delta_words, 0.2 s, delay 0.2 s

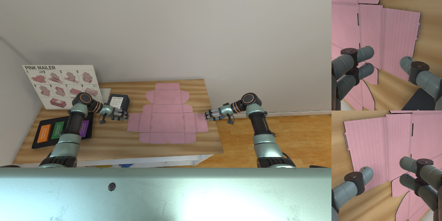R 268 686 345, -64 77 0, -77 -64 0, 31, tips 0 -25 145, 12 23 146, -12 23 146. L -257 685 346, 64 77 0, -77 64 0, 31, tips 0 25 145, 12 -23 147, -12 -23 147. Base. Head 0 60. Camera 769, 0 86 50, 100 0 0

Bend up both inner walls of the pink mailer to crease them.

R right 3 down 11 away 3 tipaway 0 close 1t500500500i500500500m500500500 L right 3 down 11 away 5 open 1t500500501i500500500m500500500 B500500500
